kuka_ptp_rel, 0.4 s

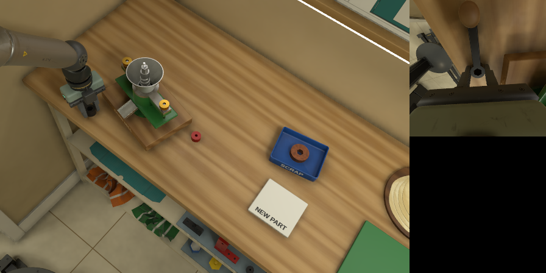R joints -22 51 -12 88 5 45 -65, 599 114 16, -3 -11 -99, 97 -25 0, 30. Torso joints 577. Base. Camera 225 -476 1052, 44 23 -87, 60 -79 10

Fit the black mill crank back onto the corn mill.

PTP_REL {A1 -0.97, A2 -4.48, A3 -1.42, A4 0.13, A5 0.13, A6 4.44, A7 -0.55}
GRIP(0.0)
SET_torso({t1 1.1})
